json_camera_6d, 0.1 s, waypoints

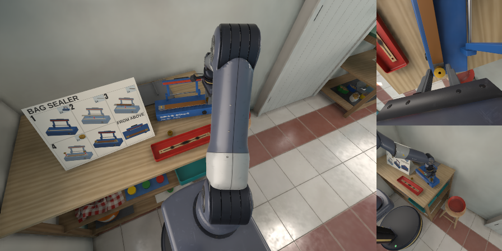R 107 -138 873, 0 58 82, -29 -78 55, 35. Base. Head -22 54. Camera 724, 0 -58 -81
{"arm": {"position": [0.107, -0.138, 0.873], "rotation": [-0.958, 0.236, -0.162, -0.286, -0.782, 0.553], "gripper": 0.035}, "base": [0.000, 0.000, 0.000], "head": [-0.379, 0.949]}

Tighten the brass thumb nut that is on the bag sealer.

{"arm": {"position": [0.107, -0.139, 0.873], "rotation": [-0.562, 0.678, -0.475, -0.827, -0.458, 0.325], "gripper": 0.035}, "base": [0.000, 0.000, 0.000], "head": [-0.375, 0.949]}
